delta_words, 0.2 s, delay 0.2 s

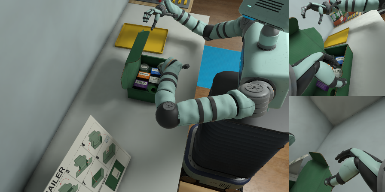R 30 773 1040, -40 44 -81, -46 -86 -24, 59, tips 12 4 105, 18 75 105, 3 75 105. L 114 926 826, 16 98 9, 50 0 -87, 40, tips 13 -13 104, 18 -64 105, 3 -66 105. Base. Camera 1812, 1 80 60, 100 -1 0

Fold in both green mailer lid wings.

R right 6 down 10 away 10 tipnear 11 cw 11 tipright 20 open 1t500500500i500500500m500500501 L left 46 up 52 near 49 tipaway 13 ccw 13 tipright 9 open 1t500500500i500499500m500500500 B500500500
